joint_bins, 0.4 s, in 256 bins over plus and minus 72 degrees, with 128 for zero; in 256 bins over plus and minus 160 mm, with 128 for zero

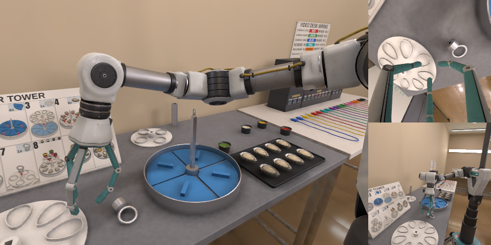R joints 74 7 -66 74 -113 88 64, 579 170 907, 10 25 -96, -99 8 -8, 52, tips 0 -32 200, 28 16 199, -28 16 200. Torso joints 340. Base. Camera 215 384 1253, 42 -82 -38, -89 -46 1

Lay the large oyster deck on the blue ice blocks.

124 120 136 115 120 125 175 75 128 128 128 128 128 128 128 128 128 128 128 128 128
